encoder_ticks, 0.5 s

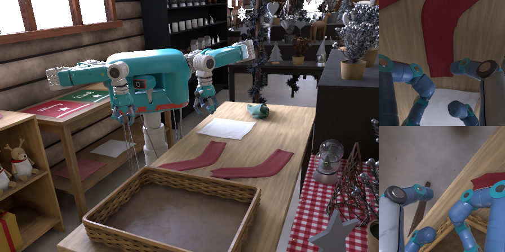R joints 90 42 -67 91 95 -96 24, 478 -121 1005, 0 0 -100, 72 70 0, 32, tips 0 -23 121, 19 0 91, 0 23 123, -19 0 91. L joints 93 60 -78 99 -78 88 -21, 476 222 1003, 0 0 -100, 19 -98 0, 32, tips 0 23 121, 19 0 91, 0 -23 123, -19 0 91. Torso joints 417. Base. Camera 1738 -41 1445, -92 13 -36, 17 98 -7
3072,2527,1280,3086,3134,958,2320,32,0,-23,121,19,0,91,0,23,123,-19,0,91,3110,2728,1156,3172,1162,3046,1810,32,0,23,121,19,0,91,0,-23,123,-19,0,91,417,0,0,2048

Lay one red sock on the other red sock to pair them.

3073,2525,1280,3086,3133,959,2322,32,0,-23,120,19,0,91,0,22,122,-19,0,91,3110,2730,1157,3175,1162,3047,1810,32,0,23,121,19,0,91,0,-23,123,-20,0,91,417,68,-5,2241
